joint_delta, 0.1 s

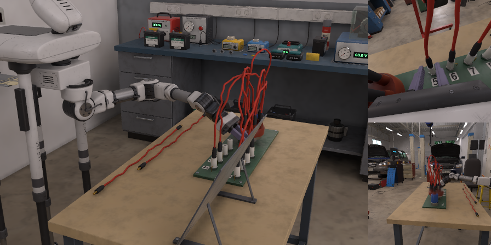R joints -68 91 86 99 120 43 -38, 920 151 908, 84 -8 -53, -10 -99 0, 27. Torso joints 514. Base. Camera 1331 -1377 1566, -38 86 -35, 91 41 0

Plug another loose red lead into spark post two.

R465516486587509604406500 T505 B500500500
